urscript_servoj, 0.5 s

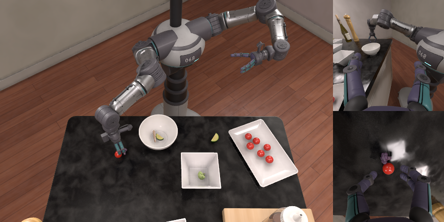R joints 119 10 -74 72 65 -79 -75, 331 -460 948, 17 0 -99, 99 -3 17, 38, tips 0 -25 96, 8 25 97, -8 24 97. L joints 132 47 48 93 21 -72 -16, 310 82 1092, -28 -95 -14, -94 30 -16, 83, tips 0 50 96, 8 -49 97, -8 -49 97. Torso joints 249. Camera 819 -529 1859, -49 28 -83, 50 86 -1
servoj([2.0779, 0.1790, -1.2990, 1.2505, 1.1401, -1.3753, -1.3142]) # right
rq_move(138) # right
set_thumb([0.000, -0.025, 0.096]) # right
set_index([0.008, 0.025, 0.097]) # right
set_middle([-0.008, 0.024, 0.097]) # right
servoj([2.3089, 0.8273, 0.8454, 1.6273, 0.3681, -1.2594, -0.2731]) # left
rq_move(0) # left
set_thumb([0.000, 0.050, 0.096]) # left
set_index([0.008, -0.049, 0.097]) # left
set_middle([-0.008, -0.049, 0.097]) # left
set_torso([0.249])

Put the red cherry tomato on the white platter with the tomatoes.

servoj([2.0098, 0.1577, -1.2743, 1.3320, 1.2429, -1.2320, -1.4261]) # right
rq_move(137) # right
set_index([0.008, 0.024, 0.097]) # right
set_middle([-0.008, 0.025, 0.097]) # right
